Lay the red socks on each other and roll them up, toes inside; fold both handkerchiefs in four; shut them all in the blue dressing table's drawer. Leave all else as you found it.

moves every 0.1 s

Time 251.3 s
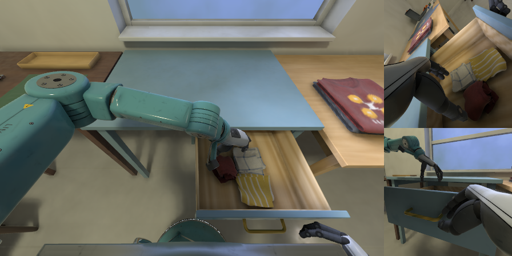C554 R578621242425562524499462593015t515532624i521562625m504562625e570574165 L528602302499600504404501472090t515506624i521400626m504401625e433545302 E500554

L479457509496488499500
L467466515497487500500
L458476519498486500500
L453482521499485500500
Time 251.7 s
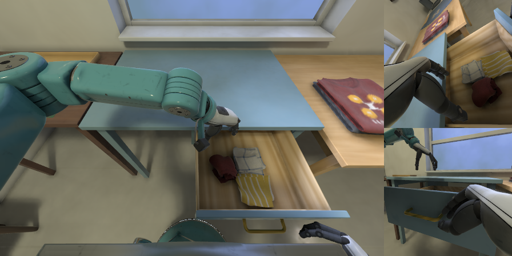C554 R578621242425562524499462593015t515532624i521562625m504562625e570574165 L516587307500600500411500455090t515506624i521400626m504401625e421537301 E500554

L451485521500485500500e457488487
L451485521500486501500e458487485
L451486521500486501500e460489482
L451486522500485501500
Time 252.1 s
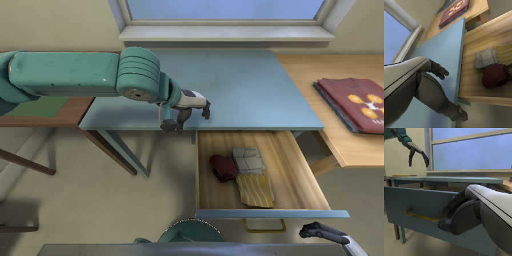C554 R578621242425562524499462593015t515532624i521562625m504562625e570574165 L495581316500600500422500437090t515506624i521400626m504401625e403533294 E500554

L451486521500485500500
L452486521500485500500
L466490515500490500500
L485495507500495501500
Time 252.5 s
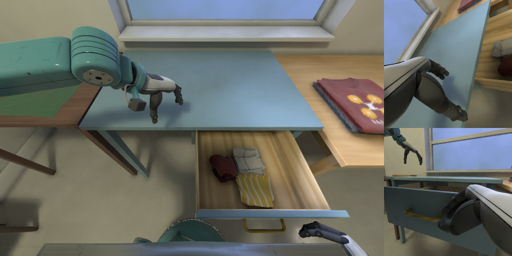C554 R578621243425562524499462593015t515532624i521562625m504562625e570574165 L477576324501600500436501423090t515506624i521400626m504401625e390531285 E500554

L498499502500499501500
hold
hold
R500501508
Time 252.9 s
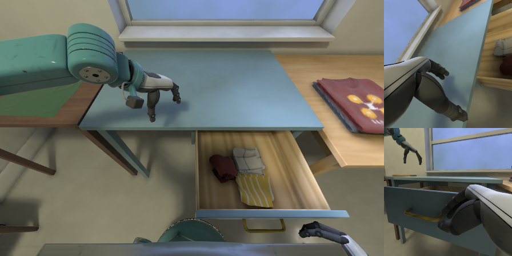C554 R578621243425562524499462593015t515532624i521562625m504562625e570574165 L476575324500600500437500422090t515506624i521400626m504401625e390531285 E500554

R501501517
R501501523501500500500 L500500500
R501502527501501499500
R501503531501501499500e520506509
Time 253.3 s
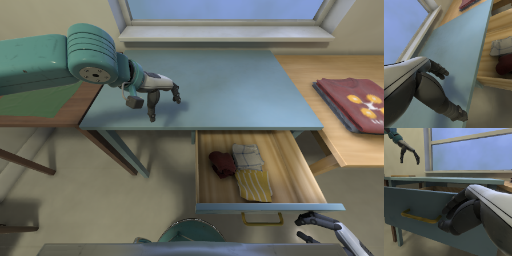C554 R578622251426562525499461592014t515532624i521562625m505559625e573578168 L476575324500600500437500422090t515506624i521400626m504401625e390531285 E500554

R501503533501500499500m499503501e525505510
R501503535m499504501e523510515
R501503538501500499500e517516519
R501503542501501499500m499504501e517518523
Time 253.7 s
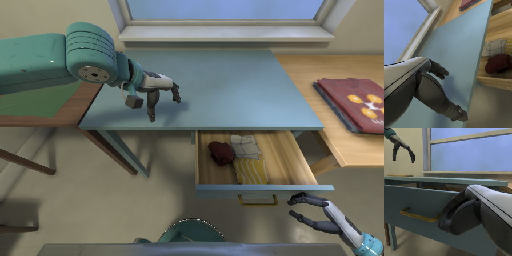C554 R578622264426562526498459591014t515532624i521562625m504560625e581581174 L476575324500600500437500422090t515506624i521400626m504401625e390531285 E500554

R502504545501501499500m499504501
R502504547501501499500
R502504549502501499500m499504501
R501504551503501498500
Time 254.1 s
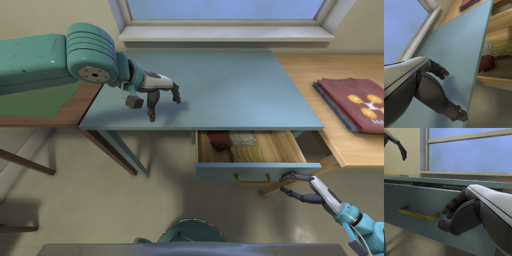C554 R578624283427562529499456590014t515532624i521562625m504561625e587590186 L476575324500600500437500422090t515506624i521400626m504401625e390531285 E500554

R501505553503502497500m499504501
R501505553503503496500
R501504551504503496500
R500503547503502497500e510511537
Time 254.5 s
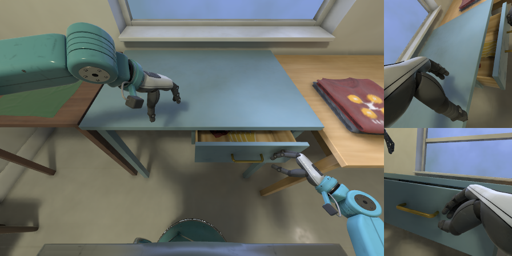C554 R578625304431564535499451587015t515532624i521562625m504562626e591597201 L476575324500600500437500422090t515506624i521400626m504401625e390531285 E500554

R500502542
R501502535
R501501526m500502500
R500501515m500501500
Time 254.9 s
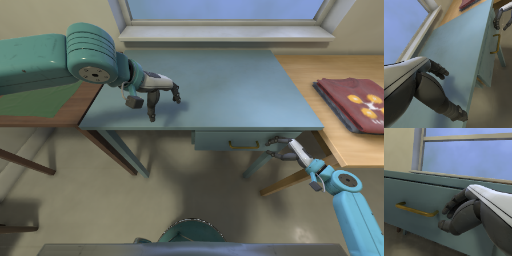C554 R578626318432564536499450586015t515532624i521562625m504563626e594600213 L476575324500600500437500422090t515506624i521400626m504401625e390531285 E500554

hold
R500501503
hold
hold
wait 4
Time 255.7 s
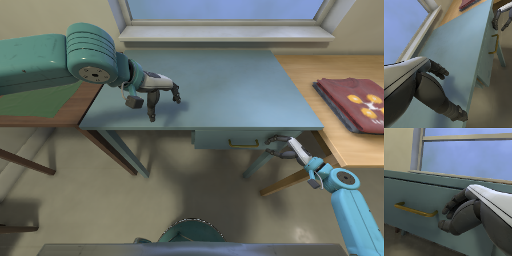C554 R578626319433564537499449586014t515532624i521562625m504561625e594600214 L476575324500600500437500422090t515506624i521400626m504401625e390531285 E500554

R500498495t500494500i500507500m499511500
R500495487t500488501i500512501m499518500
R500493481t500488500i500512500
R499493478t500492500i500507500m501506500
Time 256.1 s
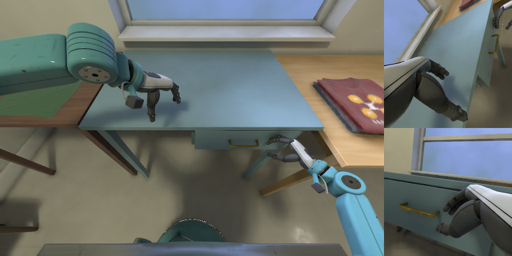C554 R578624314433564537499450587036t515523625i521572626m503576625e594599209 L476575324500600500437500422090t515506624i521400626m504401625e390531285 E500554

R500492477m501499500
R500492476
R500491475m500498500
R500490473
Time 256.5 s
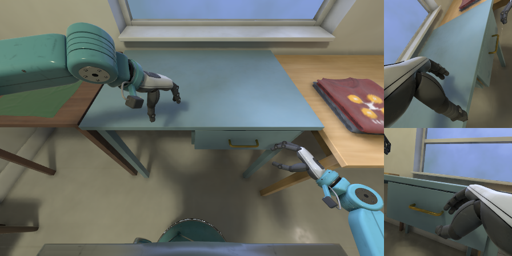C554 R578621304433564536499450587040t515519624i521574625m504575625e592596199 L476575324500600500437500422090t515506624i521400626m504401625e390531285 E500554

R500490471
R499490472
R499493482
hold
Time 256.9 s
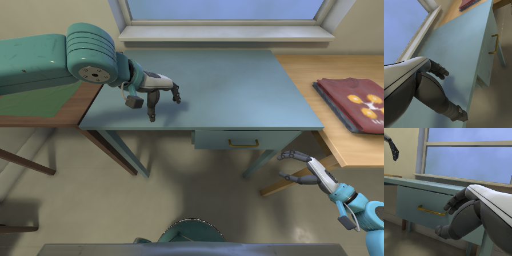C554 R578617294433565536499450587040t515519624i521574625m504575625e590592190 L476575324500600500437500422090t515506624i521400626m504401625e390531285 E500554

hold
hold
hold
hold
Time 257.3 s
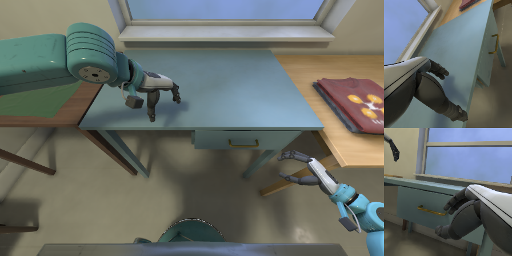C554 R578617294432564536499450587040t515519624i521574625m504575625e590592190 L476575324500600500437500422090t515506624i521400626m504401625e390531285 E500554

hold
hold
hold
hold
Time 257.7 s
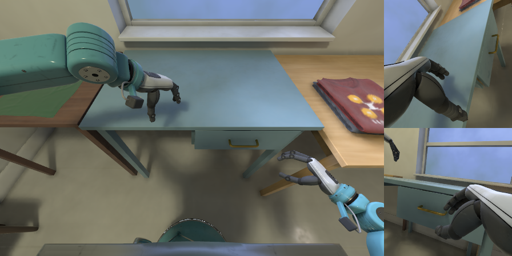C554 R578617294432564536499450587040t515519624i521574625m504575625e590592190 L476575324500600500437500422090t515506624i521400626m504401625e390531285 E500554

done
